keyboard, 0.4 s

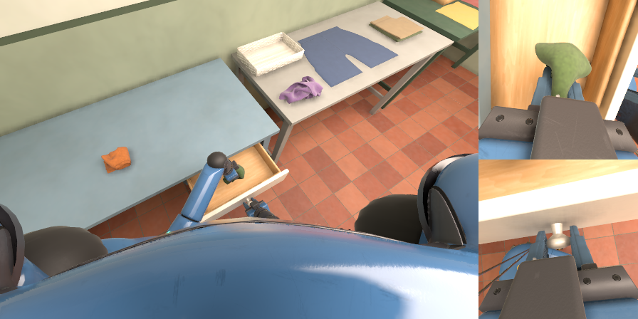R 51 879 197, -33 76 56, 86 0 51, 35. L -23 803 318, 25 96 15, 51 0 -86, 22. Base. Camera 1581, 0 90 45, 100 0 0

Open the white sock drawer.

R> x35 L> d57 f39 w33 x8
